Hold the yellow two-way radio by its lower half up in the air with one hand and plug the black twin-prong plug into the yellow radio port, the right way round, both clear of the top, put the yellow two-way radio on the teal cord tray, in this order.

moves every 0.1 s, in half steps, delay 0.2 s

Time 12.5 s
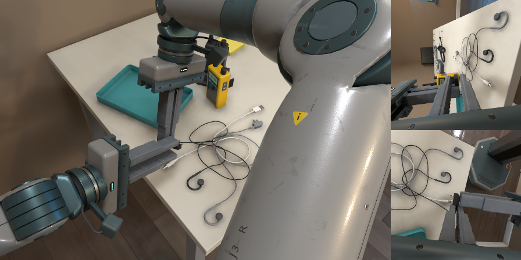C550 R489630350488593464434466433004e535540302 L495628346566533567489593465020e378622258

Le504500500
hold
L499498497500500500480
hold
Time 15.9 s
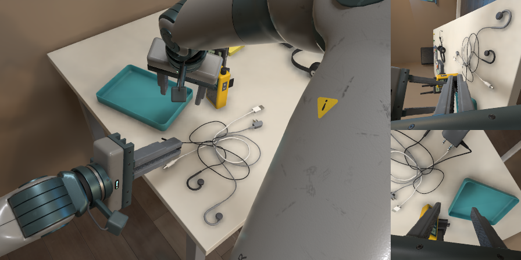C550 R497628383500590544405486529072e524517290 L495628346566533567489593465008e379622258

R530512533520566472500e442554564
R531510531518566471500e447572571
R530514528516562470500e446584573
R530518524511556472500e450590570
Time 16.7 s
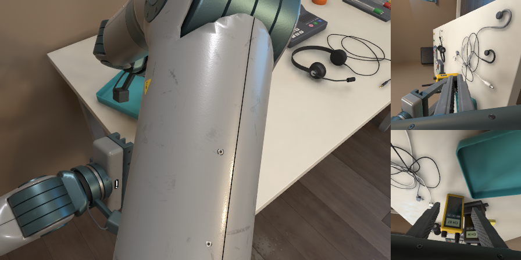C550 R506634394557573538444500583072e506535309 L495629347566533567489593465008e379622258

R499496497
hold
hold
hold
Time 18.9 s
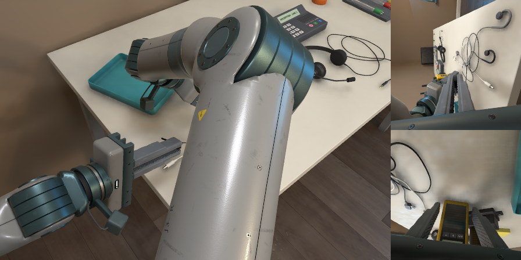C550 R518648402558572538445500584072e517553315 L495628346566533567489593465008e379622258

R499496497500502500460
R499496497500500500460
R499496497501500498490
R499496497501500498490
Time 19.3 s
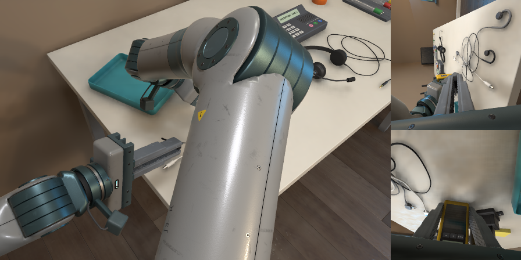C550 R518649402558572537446500584055e517554315 L495628346566533567489593465008e379622258

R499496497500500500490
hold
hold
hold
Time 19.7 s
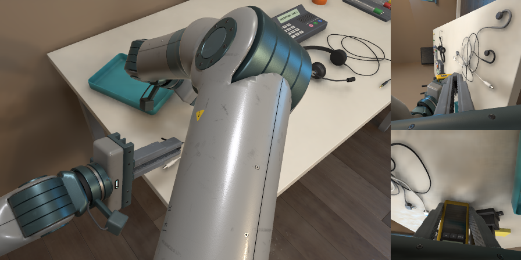C550 R518649402558572538446500584056e517554315 L495628346566533567489593465008e379622258

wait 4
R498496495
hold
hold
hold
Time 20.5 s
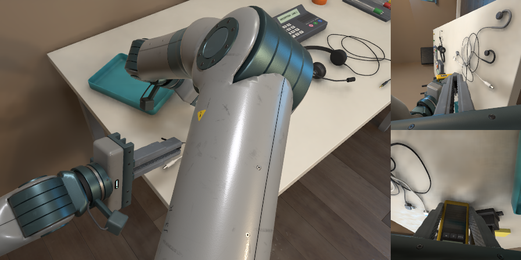C550 R518649402558572538446500584056e517553315 L495628346566533567489593465008e379622258

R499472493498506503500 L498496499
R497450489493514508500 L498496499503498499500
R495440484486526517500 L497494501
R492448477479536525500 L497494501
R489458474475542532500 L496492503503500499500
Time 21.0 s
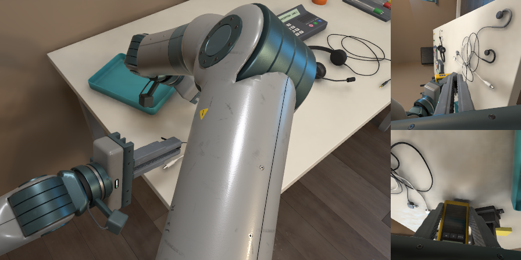C550 R518644401558575533450501587056e518551314 L495628347566532568489593466008e379623258

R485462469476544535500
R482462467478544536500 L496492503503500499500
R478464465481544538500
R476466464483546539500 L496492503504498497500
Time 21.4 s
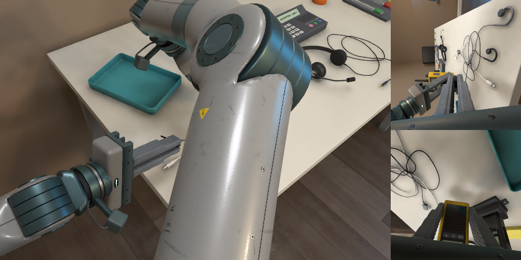C550 R516637396547588507473507596056e516554315 L495628347566531568490594467008e379623258

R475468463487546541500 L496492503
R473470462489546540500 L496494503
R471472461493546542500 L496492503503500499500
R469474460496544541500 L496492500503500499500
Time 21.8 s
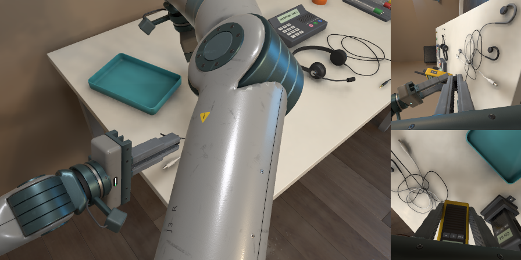C550 R512632391523597488498513599056e518557316 L494627348566530569491594468008e379623257

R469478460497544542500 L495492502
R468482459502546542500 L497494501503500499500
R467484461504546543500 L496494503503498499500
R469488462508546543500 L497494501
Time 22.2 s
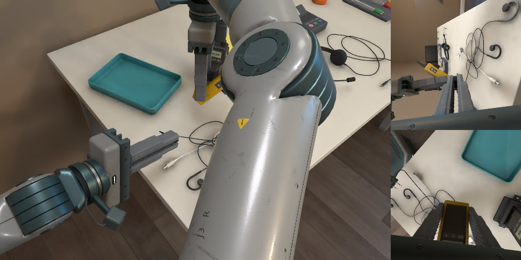C550 R507628384494598483521518596056e531556311 L494626349566529569491595469008e379623257

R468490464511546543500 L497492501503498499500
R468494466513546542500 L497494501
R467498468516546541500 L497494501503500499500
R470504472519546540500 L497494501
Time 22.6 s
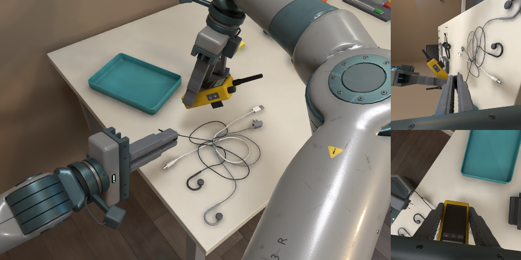C550 R501627378466594493542522588056e554560300 L493625350565528570492595470008e379624257

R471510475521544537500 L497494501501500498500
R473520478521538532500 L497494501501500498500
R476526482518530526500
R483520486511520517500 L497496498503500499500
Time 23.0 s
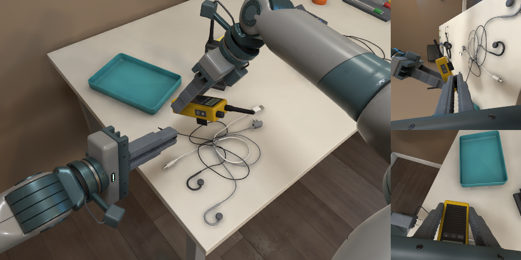C550 R497628374446583516560524576056e573573286 L493625351566527571492595471008e379624257

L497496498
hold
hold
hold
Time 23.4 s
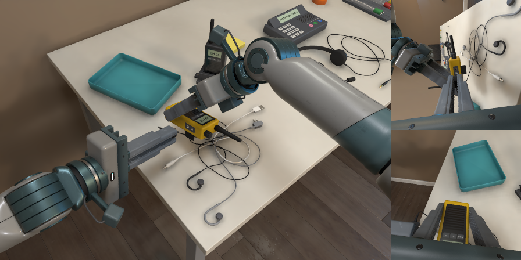C550 R494632373441576527566526570056e578581281 L493625351566526571493596472008e378625257

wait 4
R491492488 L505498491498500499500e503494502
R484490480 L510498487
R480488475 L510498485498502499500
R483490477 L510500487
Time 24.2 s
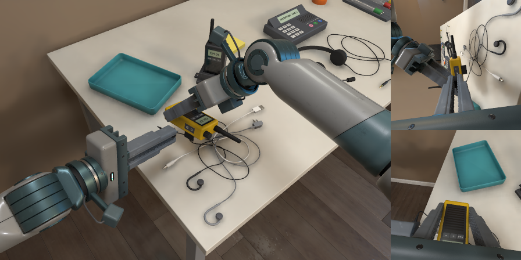C550 R493632372441576527566526570056e578581281 L493625351566526571493596472008e379624257

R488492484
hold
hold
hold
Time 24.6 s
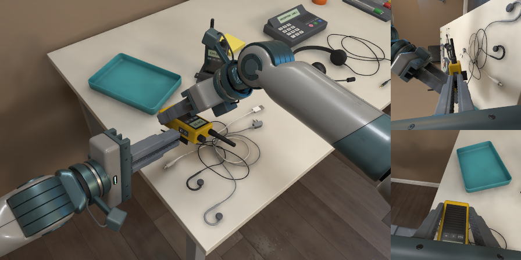C550 R490631369441576527566526570056e579582280 L495625349567526570493595471008e379625257

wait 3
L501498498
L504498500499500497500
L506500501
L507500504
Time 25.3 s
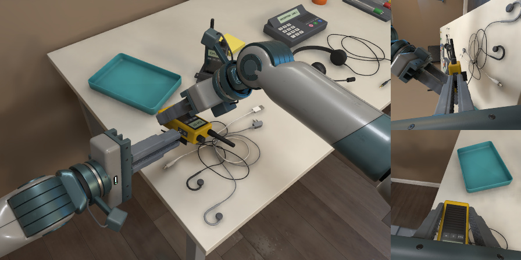C550 R490631369441576527566526571056e579582280 L495625349567526570493595471008e379625257

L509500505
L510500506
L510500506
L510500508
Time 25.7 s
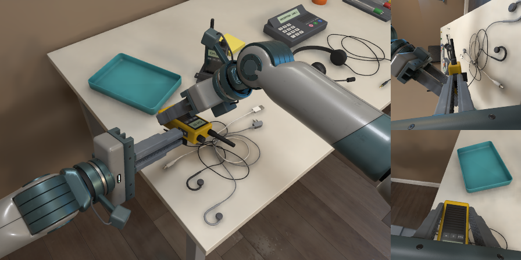C550 R491631369441576527566526571056e579582280 L496626351567526570494595471008e381625257

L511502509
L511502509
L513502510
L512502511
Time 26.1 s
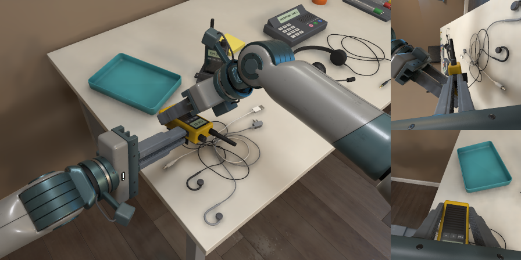C550 R491631369441576527565525571056e578582280 L498626352567526570494595471008e383624258

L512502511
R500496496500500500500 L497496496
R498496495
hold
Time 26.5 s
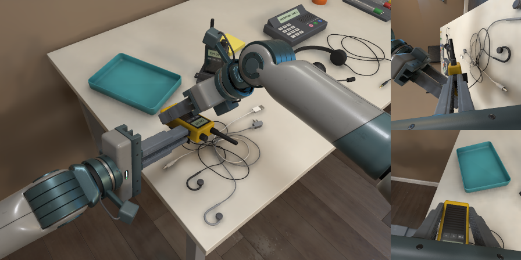C550 R491631370441576527565525572056e578581280 L498626352567526570494595471008e384624258

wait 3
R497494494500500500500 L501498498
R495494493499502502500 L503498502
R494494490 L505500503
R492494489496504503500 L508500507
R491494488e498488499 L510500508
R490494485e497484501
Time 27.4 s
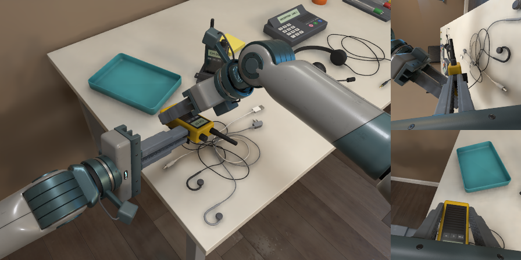C550 R491631370441576527565525572056e578582280 L498626352567526570494595471008e384624258

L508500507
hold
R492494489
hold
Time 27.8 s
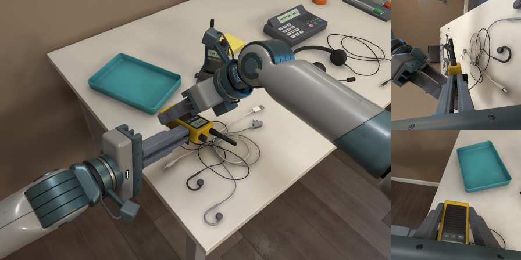C550 R491631369441576527565525571056e578580280 L499626353567526570494595471008e385624258

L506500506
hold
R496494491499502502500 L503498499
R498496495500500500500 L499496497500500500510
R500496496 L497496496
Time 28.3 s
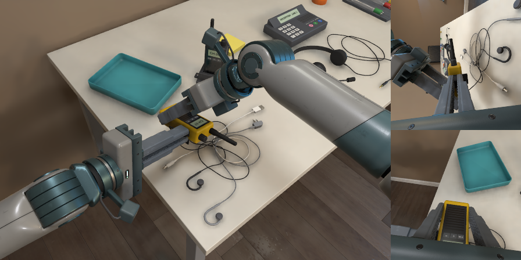C550 R491631369441576527565525571056e578580280 L499626353567526570494595471008e385624258

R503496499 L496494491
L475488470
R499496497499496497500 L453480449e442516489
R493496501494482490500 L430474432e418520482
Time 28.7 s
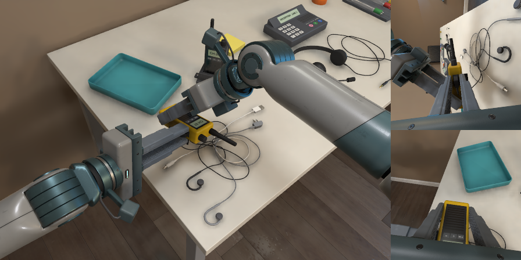C550 R491631369441576527565525571056e578580280 L498626352567526570494595470018e383625257

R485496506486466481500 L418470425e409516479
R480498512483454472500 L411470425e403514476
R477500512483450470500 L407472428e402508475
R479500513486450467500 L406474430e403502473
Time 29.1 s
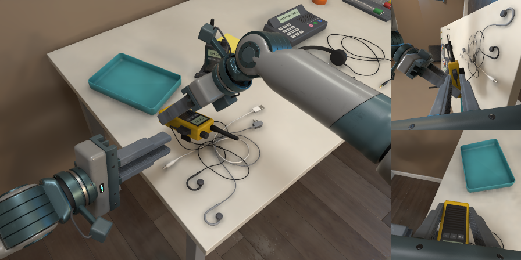C550 R490631370444581515558525578056e569565289 L486622341566526570494595471018e368629254

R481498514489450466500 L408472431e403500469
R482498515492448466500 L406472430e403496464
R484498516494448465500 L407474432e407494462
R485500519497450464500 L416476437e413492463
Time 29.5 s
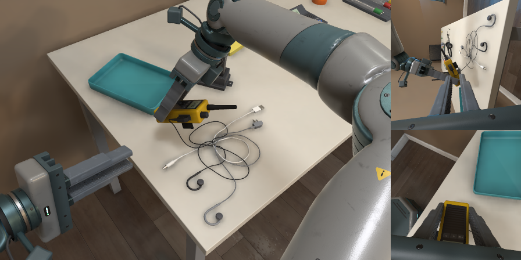C550 R487632373460591493536523591056e546555303 L470618329566526570494595471018e351629248

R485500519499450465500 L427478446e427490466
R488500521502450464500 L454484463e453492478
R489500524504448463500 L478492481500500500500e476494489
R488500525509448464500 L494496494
